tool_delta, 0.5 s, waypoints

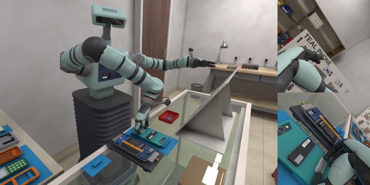R 21 380 550, 0 100 0, -60 0 -80, 19, tips 14 17 90, 14 59 92, 5 37 62. L 362 116 827, -35 -17 -92, -91 -16 38, 81, tips 13 10 103, 18 -89 104, 3 -89 105. Base. Camera 393, 1 34 94, 100 -2 0

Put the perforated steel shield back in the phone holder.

R500500501500500500484t500504499i501495499m500500494 L500500501500500499500 B500500500
